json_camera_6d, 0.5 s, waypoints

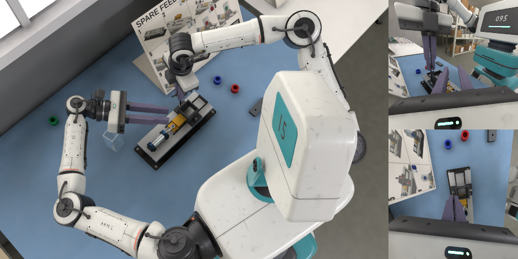R -44 -112 1185, -4 38 92, 49 81 -31, 4. L -90 -43 1130, 98 8 20, 6 80 -60, 30. Base. Camera 1197, 4 -38 -92
{"right": {"position": [-0.044, -0.112, 1.185], "rotation": [0.869, -0.442, 0.222, 0.493, 0.812, -0.312], "gripper": 0.004}, "left": {"position": [-0.090, -0.043, 1.130], "rotation": [0.207, -0.597, -0.775, 0.060, 0.798, -0.599], "gripper": 0.030}, "base": [0.000, 0.000, 0.000]}

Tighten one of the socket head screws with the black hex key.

{"right": {"position": [-0.043, -0.113, 1.179], "rotation": [0.820, -0.516, 0.249, 0.571, 0.767, -0.291], "gripper": 0.000}, "left": {"position": [-0.091, -0.043, 1.130], "rotation": [0.208, -0.597, -0.775, 0.061, 0.798, -0.599], "gripper": 0.030}, "base": [0.000, 0.000, 0.000]}
